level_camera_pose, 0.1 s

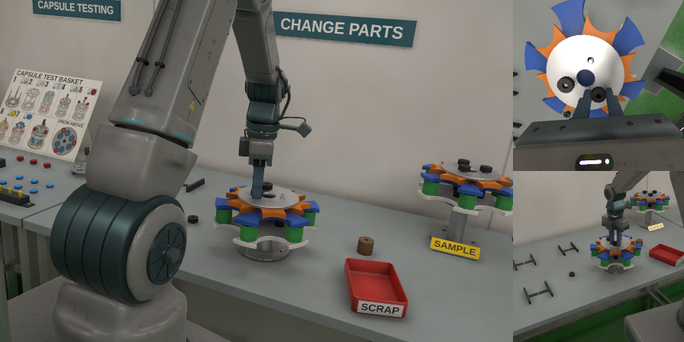R 28 325 887, 0 100 0, 0 0 -100, 26. Base. Camera 476, 3 30 95, 100 -8 0
R507581472500600500500500400026 B500500500

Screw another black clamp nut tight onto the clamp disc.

R507582471500600500449500414000
